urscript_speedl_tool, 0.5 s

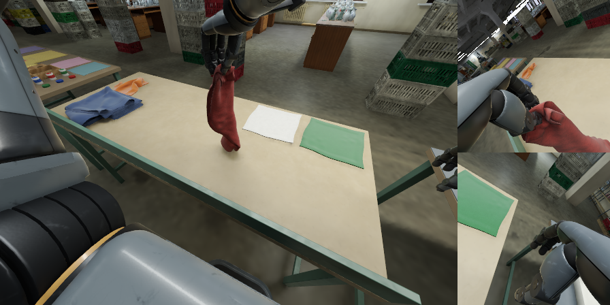R 529 314 210, 0 100 0, 69 0 72, 70, tips 17 4 123, 27 90 125, 6 90 124, -16 90 121. L -18 148 432, -13 98 18, 59 22 -78, 0, tips 16 -39 123, 24 -56 125, 6 -56 125, -13 -49 121. Base. Head 24 48. Camera 1314, 0 74 67, 100 0 0

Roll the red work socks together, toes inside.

speedl(in_tool([0.000, 0.000, 0.000, 0.00, 0.00, 0.00]), a=5) # right
rq_move(69) # right
set_thumb([0.000, 0.000, 0.000]) # right
set_index([0.000, 0.000, 0.000]) # right
set_middle([0.000, 0.000, 0.000]) # right
set_ring([0.000, 0.000, 0.000]) # right
speedl(in_tool([-0.002, -0.009, -0.016, -0.06, 0.02, 0.04]), a=5) # left
rq_move(255) # left
set_thumb([0.000, 0.000, 0.000]) # left
set_index([0.000, 0.000, 0.000]) # left
set_middle([0.000, 0.000, 0.000]) # left
set_ring([0.000, 0.000, 0.000]) # left
set_base([0.000, 0.000, 0.000])
set_head([0.00, 0.00])
